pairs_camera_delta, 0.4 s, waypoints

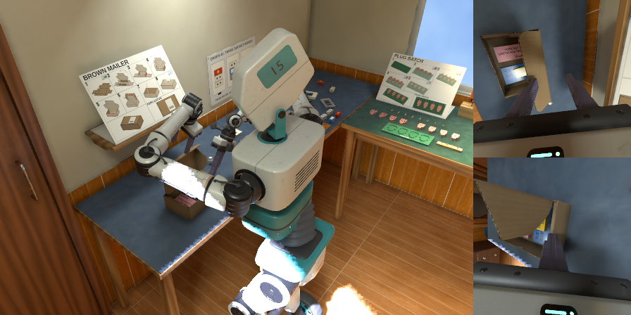R -110 68 1764, -38 91 18, 52 5 85, 0. L -235 -54 1613, -28 57 78, -75 -64 20, 64. Base. Camera 1167, -4 -81 -58

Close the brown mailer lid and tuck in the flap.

R: position x=+3 y=+17 z=+15 rotation rx=+1.5 ry=+1.0 rz=-1.1 | L: position x=+20 y=+30 z=+3 rotation rx=+0.0 ry=+0.1 rz=-0.1 | base forward=+0 left=+0 turn_left=+0.0
